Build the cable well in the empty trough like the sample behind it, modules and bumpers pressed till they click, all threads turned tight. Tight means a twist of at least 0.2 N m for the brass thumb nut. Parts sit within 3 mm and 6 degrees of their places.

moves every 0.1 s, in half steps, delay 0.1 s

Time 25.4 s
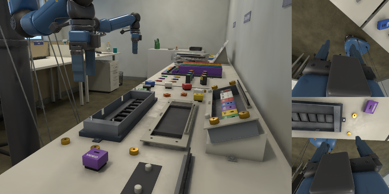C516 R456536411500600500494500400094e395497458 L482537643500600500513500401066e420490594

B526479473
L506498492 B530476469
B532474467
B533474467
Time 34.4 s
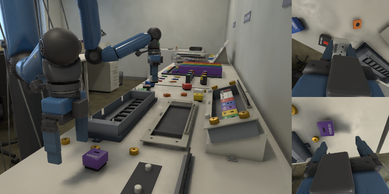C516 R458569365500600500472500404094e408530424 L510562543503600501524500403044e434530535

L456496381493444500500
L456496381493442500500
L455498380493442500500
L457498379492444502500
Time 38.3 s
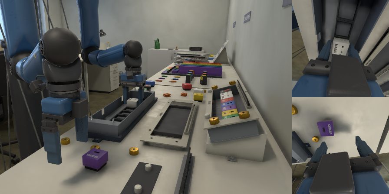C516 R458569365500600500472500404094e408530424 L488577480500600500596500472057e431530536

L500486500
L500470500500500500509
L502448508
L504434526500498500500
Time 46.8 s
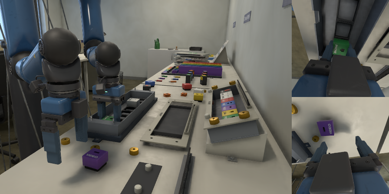C516 R458570365500600500472500404094e408530424 L471578425500600500596500472044e444522500

hold
hold
L500496500
L500486500
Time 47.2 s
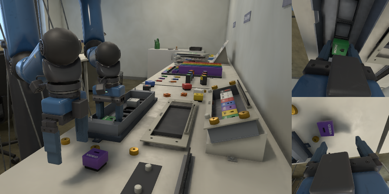C516 R458569365500600500472500404094e408530424 L471578425500600500596500472057e444522500

L501470502500500500509
L509448511
L523436523
L552458551
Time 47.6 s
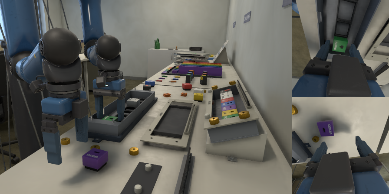C516 R458570365500600500472500404094e408530424 L472571426500600500596499472066e445522500

L579490576
L593506589501498502500
L594508590
L593508589
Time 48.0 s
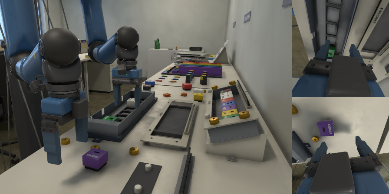C516 R458570365500600500472500404094e408530424 L488566440500600500596500472066e448525508

L593508589502498499500
L593506589
L593508589
L593508589499498498500
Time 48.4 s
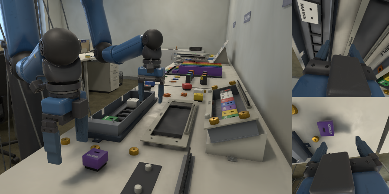C516 R458570365500600500472500404094e408530424 L509567460499600500596501473066e453525515

L593506589
L593506589502498499500
L595508588
L595508588
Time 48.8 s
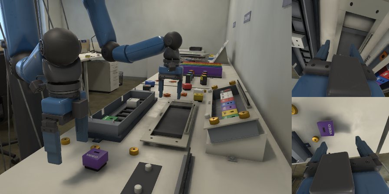C516 R458569365500600500472500404094e408530424 L527569478499600499597500474066e461524519

L594506590
L594506590501498497500
L592506587
L583504576500498500500
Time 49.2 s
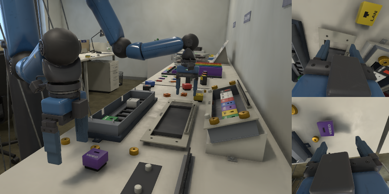C516 R458570365500600500472500404094e408530424 L550571500500600500597500475066e474519523

L570504565
L548502545
L529500525
L513500511
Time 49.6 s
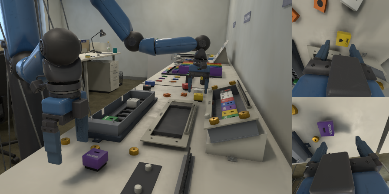C516 R458570365500600500472500404094e408530424 L565572515499600499597501476066e486512527

hold
hold
hold
L501506502
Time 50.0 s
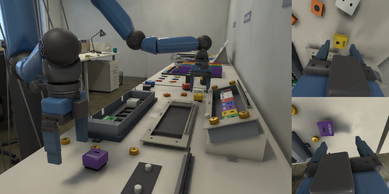C516 R458570365500600500472500404094e408530424 L567572516500600500597500476066e488511527

L502514503502498499500
L502524503
L501532502500500500488
L501528502
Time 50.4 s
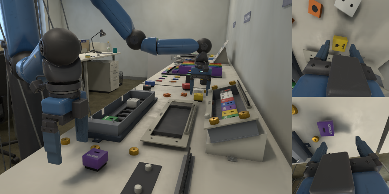C516 R458570365500600500472500404094e408530424 L567576517500600500597500477066e488510527

L500518500
L500508500
hold
hold
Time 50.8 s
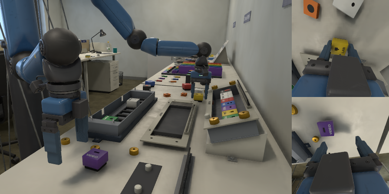C516 R458570365500600500472500404094e408530424 L567580517500600500597500477054e489510527

L500500500500500500460
L500500500500500500460
L500500500500500500490
L500500500500500500490
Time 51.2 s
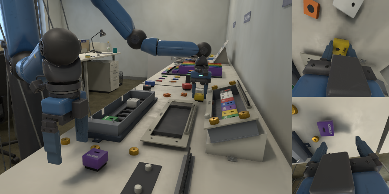C516 R458570365500600500472500404094e408530424 L567580517500600500597500477044e489510527

L500500500500500500490
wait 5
L500488500
L498472501
L497448499
L491432494500506500500
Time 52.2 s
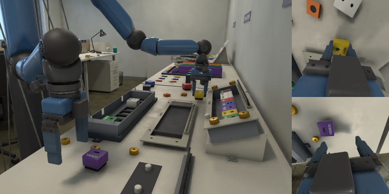C516 R458570365500600500472500404094e408530424 L567575517500600500597500477044e488510527

L465444470500534500500
L436464445500562500500
L418482430500578500500
L410492421501588502500
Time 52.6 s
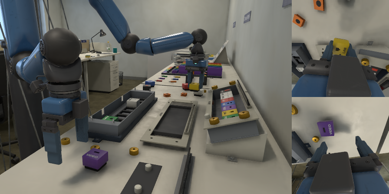C516 R458570365500600500472500404094e408530424 L558564508501600500585499447044e482515525

L408496420501592502500
L408498420499590503500
L408500420499590503500
L408498420498592501500
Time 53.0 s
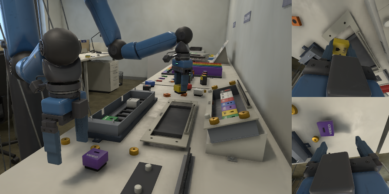C516 R458570365500600500472500404094e408530424 L538563491500600500532500405044e467522521

L406496419498592501500
L408496420500590500500
L409498419500590500500
L409498419501592502500
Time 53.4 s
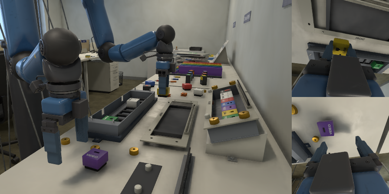C516 R458570365500600500472500404094e408530424 L517562473501600500464500407044e456526519

L408498420501592502500
L408496420498590501500
L409496419498590501500
L409496419499590503500
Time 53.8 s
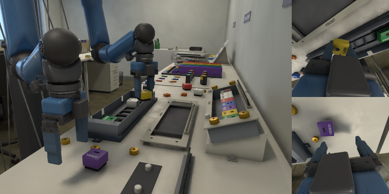C516 R458570365500600500472500404094e408530424 L497562455501600500412501452044e449526515

L412498424501586502500
L420500429500578500500
L437506442498562501500
L456516461498544501500
